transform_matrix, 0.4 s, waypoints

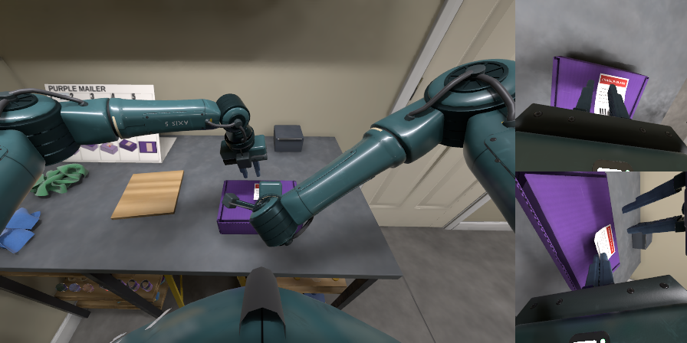R 441 -22 116, 75 0 -66, 66 1 75, 0. L 522 26 138, 18 -16 -97, 2 -99 17, 26. Base. Head 1 43. Camera 112 2 524, 73 1 -68, 2 -100 0
right matrix: -0.001 0.662 0.750 0.441 1.000 0.005 -0.004 -0.022 -0.007 0.749 -0.662 0.116; gripper: 0.000
left matrix: 0.984 0.017 0.175 0.522 0.046 -0.985 -0.164 0.026 0.170 0.169 -0.971 0.138; gripper: 0.026
base: 0.000 0.000 0.000
head: 0.017 0.750

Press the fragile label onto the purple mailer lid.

right matrix: -0.001 0.662 0.749 0.441 1.000 0.005 -0.003 -0.022 -0.006 0.749 -0.662 0.116
left matrix: 0.986 0.009 0.164 0.526 0.031 -0.991 -0.132 -0.015 0.161 0.136 -0.978 0.095
head: 0.015 0.747
